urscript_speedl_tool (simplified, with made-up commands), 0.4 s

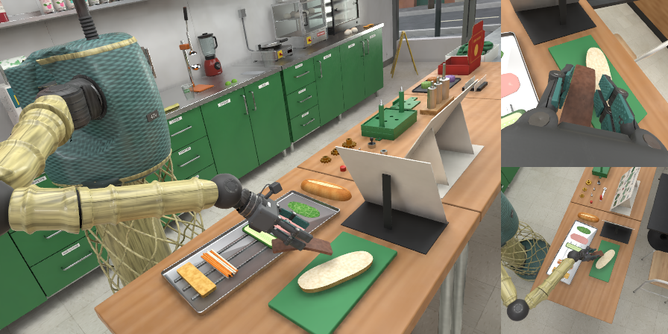R 19 585 765, 71 70 0, 1 0 -100, 46. Base. Camera 708, -8 43 90, 98 19 0

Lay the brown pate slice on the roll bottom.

speedl(in_tool([0.065, 0.081, 0.097, 0.41, -0.01, -0.38]), a=5)
rq_move(152)
set_base([0.000, 0.000, 0.000])
